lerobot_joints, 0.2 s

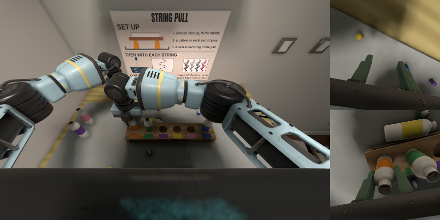R joints 96 -12 -89 71 82 -90 84, 408 149 973, -1 1 -100, -1 -100 -1, 38. L joints 96 30 -85 64 -97 87 -133, 602 244 959, 1 0 -100, 23 -97 0, 51. Torso joints 488. Base. Head 0 50. Camera 128 0 1407, 64 0 -77, 0 -100 0
{"right_j1.pos": 96.2, "right_j2.pos": -11.8, "right_j3.pos": -88.8, "right_j4.pos": 71.5, "right_j5.pos": 82.0, "right_j6.pos": -89.7, "right_j7.pos": 83.7, "right_grip.pos": 35, "left_j1.pos": 95.6, "left_j2.pos": 29.6, "left_j3.pos": -84.7, "left_j4.pos": 63.8, "left_j5.pos": -97.5, "left_j6.pos": 86.9, "left_j7.pos": -132.9, "left_grip.pos": 46, "t1.pos": 488.3, "forward.pos": 0.0, "left.pos": 0.0, "turn_left.pos": 0.0, "pan.pos": 0.0, "tilt.pos": 50.4}

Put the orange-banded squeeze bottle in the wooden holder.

{"right_j1.pos": 95.4, "right_j2.pos": -11.9, "right_j3.pos": -89.3, "right_j4.pos": 71.3, "right_j5.pos": 81.2, "right_j6.pos": -89.0, "right_j7.pos": 83.7, "right_grip.pos": 30, "left_j1.pos": 95.6, "left_j2.pos": 29.7, "left_j3.pos": -84.7, "left_j4.pos": 63.8, "left_j5.pos": -97.5, "left_j6.pos": 86.9, "left_j7.pos": -132.9, "left_grip.pos": 46, "t1.pos": 488.4, "forward.pos": 0.0, "left.pos": 0.0, "turn_left.pos": 0.0, "pan.pos": 0.0, "tilt.pos": 50.4}
